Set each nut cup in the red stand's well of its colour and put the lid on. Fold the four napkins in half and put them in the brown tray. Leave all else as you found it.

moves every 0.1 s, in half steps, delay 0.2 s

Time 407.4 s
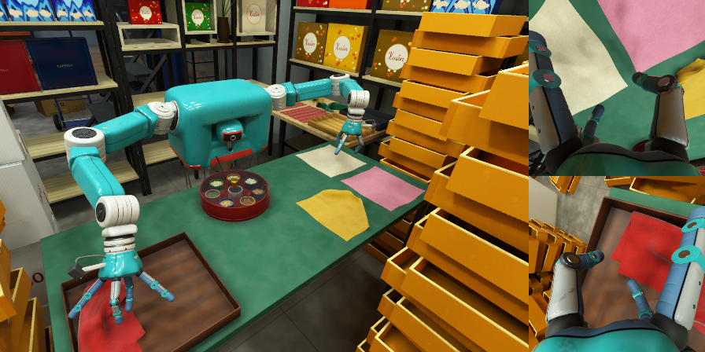C531 R427642340512579440485561578051t500468623i596500608m500532623r404500608e379589430 L594628524500600500571500430060t500537623i597500608m500463623r405500610e594578597

R501502496
hold
R498498501
hold
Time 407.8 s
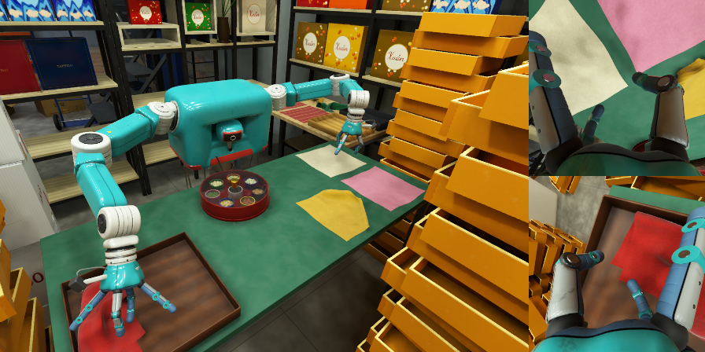C531 R428646338512579440485561578051t500468623i596500608m500532623r404500608e382592429 L594628524500600500571500429060t500537623i597500608m500463623r405500610e594579597

hold
R498502501
R498506501
R498510499
R496510499
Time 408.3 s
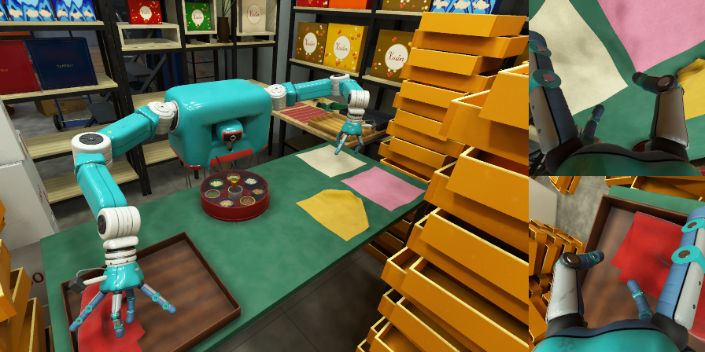C531 R428646337512579440485561578051t500468623i596500608m500532623r404500608e382592429 L594628524500600500571500430060t500537623i597500608m500463623r405500610e594579597

R496512499
R498512499
R498510499
R498508499
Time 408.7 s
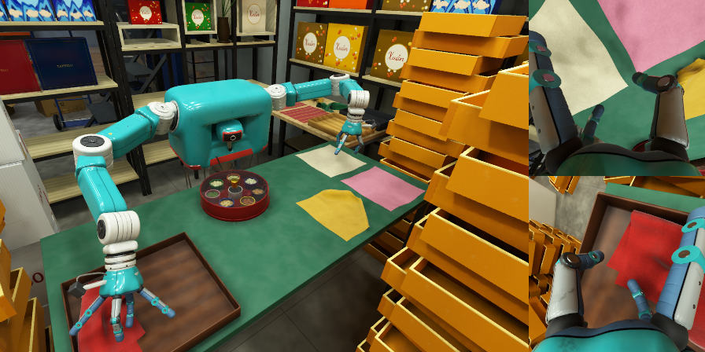C531 R427650337512579440485561578051t500468623i596500608m500532623r404500608e383593429 L594628524500600500571500430060t500537623i597500608m500463623r405500610e594579597

R498506499
R498506499
hold
R499500502
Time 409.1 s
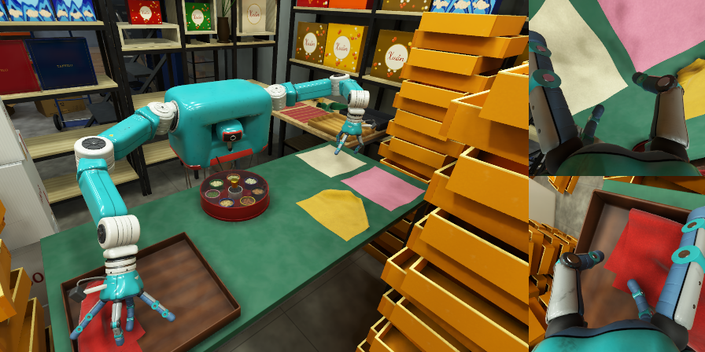C531 R427652336512579440485561578051t500468623i596500608m500532623r404500608e383595429 L594628524500600500571500430060t500537623i597500608m500463623r405500610e594579597

R499498502
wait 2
R500500500
R501500498
R503500495
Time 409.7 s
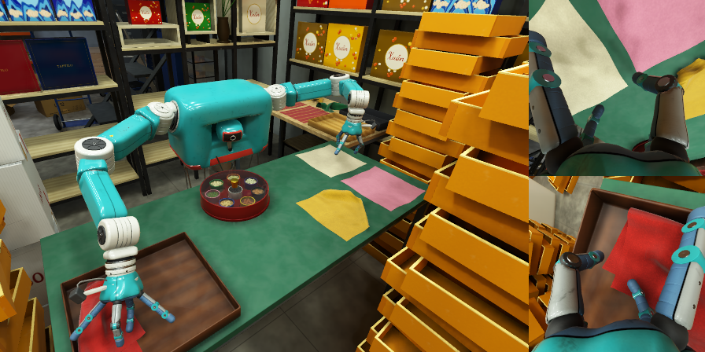C531 R427653336512579440485561578051t500468623i596500608m500532623r404500608e383595429 L594628524500600500571500430060t500537623i597500608m500463623r405500610e594579597

R506498492
R505498490
R505498488
R507498488m500501501
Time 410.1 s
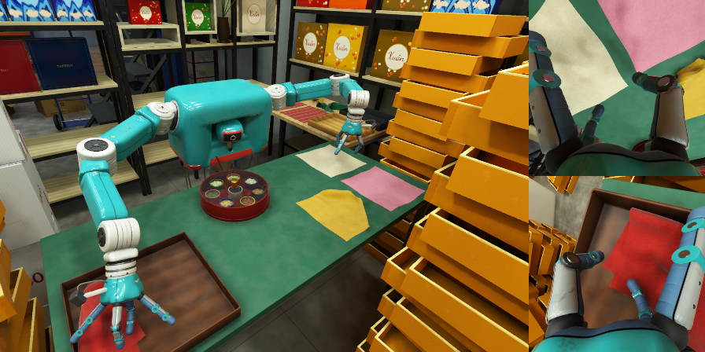C531 R428653335512579440485561578050t500468623i596500608m500531623r404500608e385596428 L594628524500600500571500430060t500537623i597500608m500463623r405500610e594579597

R507496488
R505496490
R505496490
R507496488
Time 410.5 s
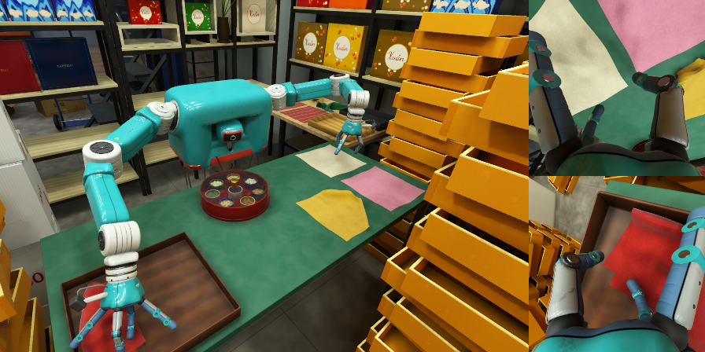C531 R429653332512579440485561578049t500468623i596500608m500531623r404500608e390597427 L594628524500600500571500430060t500537623i597500608m500463623r405500610e594579597

R507498488
R503498491
R503496495
hold
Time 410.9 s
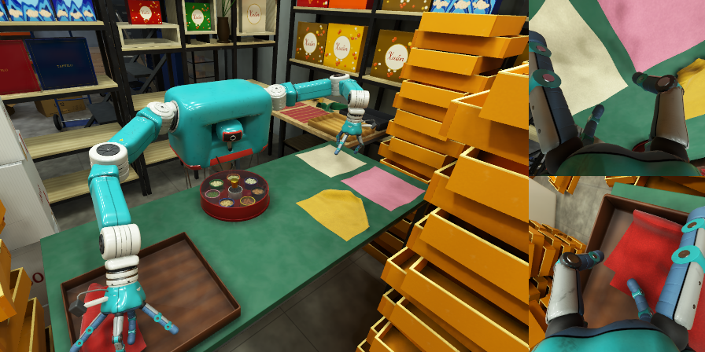C531 R430653330512579440485561578050t500468623i596500608m500532623r404500608e394599427 L594628524500600500571500430060t500537623i597500608m500463623r405500610e594579597

hold
Rm500501500
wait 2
R499492502
R499486502
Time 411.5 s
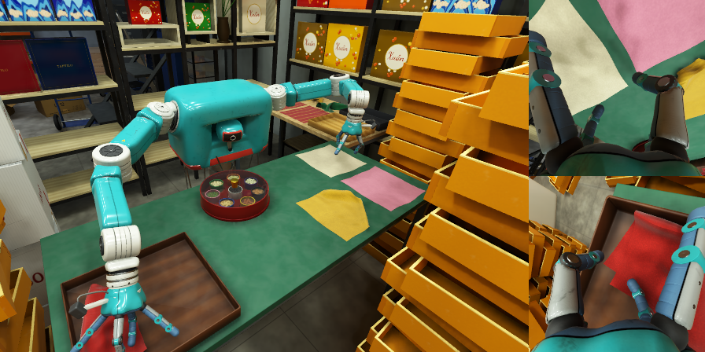C531 R431653329512579440485561578050t500468623i596500608m500532623r404500608e396599427 L594628524500600500571500430060t500537623i597500608m500463623r405500610e594579597

R499478502
R497474505m500499500
R497472511
R498472515
